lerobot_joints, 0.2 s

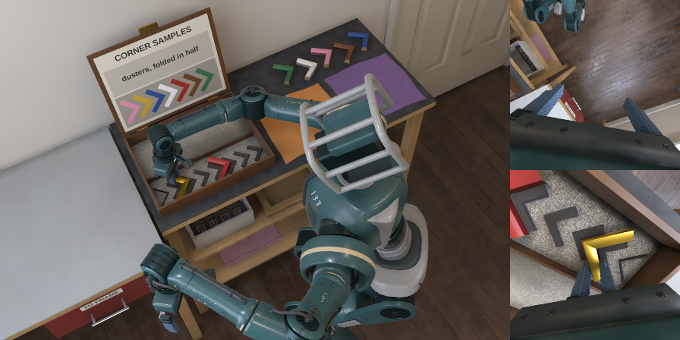R joints 85 14 -78 57 80 -96 48, 592 -104 32, 0 0 -100, 12 99 0, 17. L joints -11 129 30 89 129 -103 18, 386 388 305, 0 0 -100, 0 100 0, 110. Torso joints 260. Base. Camera 39 806 1521, 17 -54 -83, -98 -19 -8
{"right_j1.pos": 84.7, "right_j2.pos": 14.4, "right_j3.pos": -78.0, "right_j4.pos": 56.9, "right_j5.pos": 79.9, "right_j6.pos": -95.9, "right_j7.pos": 48.5, "right_grip.pos": 15, "left_j1.pos": -11.2, "left_j2.pos": 129.2, "left_j3.pos": 30.4, "left_j4.pos": 88.7, "left_j5.pos": 129.2, "left_j6.pos": -103.3, "left_j7.pos": 18.1, "left_grip.pos": 100, "t1.pos": 260.5, "forward.pos": 0.0, "left.pos": 0.0, "turn_left.pos": 0.0}

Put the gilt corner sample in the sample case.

{"right_j1.pos": 84.0, "right_j2.pos": 14.8, "right_j3.pos": -78.0, "right_j4.pos": 57.7, "right_j5.pos": 79.3, "right_j6.pos": -95.0, "right_j7.pos": 48.8, "right_grip.pos": 29, "left_j1.pos": -11.3, "left_j2.pos": 129.2, "left_j3.pos": 30.4, "left_j4.pos": 88.6, "left_j5.pos": 129.2, "left_j6.pos": -103.3, "left_j7.pos": 18.1, "left_grip.pos": 100, "t1.pos": 260.5, "forward.pos": 0.0, "left.pos": 0.0, "turn_left.pos": 0.0}
